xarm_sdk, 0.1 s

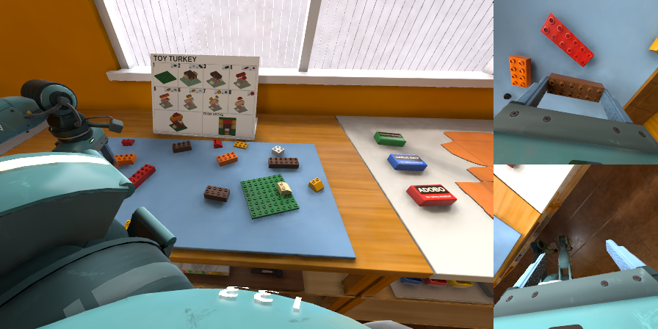R 359 -319 300, 0 0 -100, 0 -100 0, 110. L 144 577 66, 0 1 -100, -73 -69 -1, 94. Base. Head 38 41. Camera 96 52 416, 59 46 -66, 61 -79 0
right.set_servo_cartesian([358.8, -319.1, 300.5, -180.0, 0.0, 0.0])
right.set_gripper_position(850)
left.set_servo_cartesian([144.0, 577.3, 65.8, -179.6, 0.7, -46.5])
left.set_gripper_position(729)
base.move(0.0, 0.0, 0.0)
head.move(37.8, 41.2)

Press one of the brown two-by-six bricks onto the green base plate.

right.set_servo_cartesian([358.9, -319.2, 300.3, -180.0, 0.0, 0.0])
left.set_servo_cartesian([182.0, 521.9, 65.7, -180.2, 0.3, -45.0])
left.set_gripper_position(653)
base.move(-0.2, 0.1, 0.0)
